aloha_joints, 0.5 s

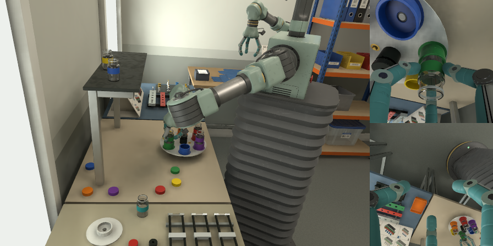R joints 104 86 -73 126 -132 150 48, 294 -428 1222, 0 0 -100, -40 92 0, 73, tips 0 -44 146, 39 22 146, -38 22 146. L joints 60 54 -86 120 -148 78 137, 445 215 921, 26 -17 -95, 3 99 -17, 37, tips 0 27 146, 23 -13 146, -22 -13 147. Torso joints 494. Base. Camera -57 1203 1539, 36 -82 -44, -90 -43 7
[1.046, 0.947, -1.497, 2.086, -2.591, 1.362, 2.396, 0.26, 0.000, 0.027, 0.146, 0.023, -0.013, 0.146, -0.022, -0.013, 0.147, 1.810, 1.509, -1.282, 2.192, -2.308, 2.615, 0.844, 0.51, 0.000, -0.044, 0.146, 0.039, 0.022, 0.146, -0.038, 0.022, 0.146, 0.494, 0.000, 0.000, 0.000]

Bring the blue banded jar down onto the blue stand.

[1.165, 0.985, -1.481, 2.166, -2.508, 1.456, 2.369, 0.45, 0.000, 0.041, 0.146, 0.035, -0.020, 0.146, -0.035, -0.021, 0.146, 1.807, 1.511, -1.282, 2.194, -2.304, 2.608, 0.849, 0.51, 0.000, -0.045, 0.146, 0.040, 0.023, 0.146, -0.038, 0.022, 0.146, 0.495, 0.000, 0.000, 0.000]
